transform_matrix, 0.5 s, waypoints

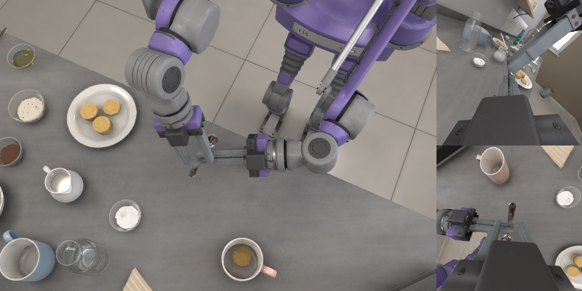R 615 -134 175, 15 31 -94, 39 -89 -24, 38. L 599 -133 137, 38 -90 -22, -66 -43 62, 1. Camera 818 24 951, -30 -16 -94, -43 90 -2
right matrix: 0.907 0.393 0.148 0.615 0.334 -0.889 0.314 -0.134 0.255 -0.235 -0.938 0.175; gripper: 0.038
left matrix: 0.653 -0.658 0.376 0.599 0.090 -0.425 -0.901 -0.133 0.752 0.621 -0.219 0.137; gripper: 0.001

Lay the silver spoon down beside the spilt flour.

right matrix: 0.908 0.392 0.148 0.582 0.333 -0.889 0.314 -0.152 0.255 -0.236 -0.938 0.187
left matrix: -0.132 -0.917 0.377 0.598 -0.297 -0.326 -0.898 -0.133 0.946 -0.231 -0.229 0.138; gripper: 0.000
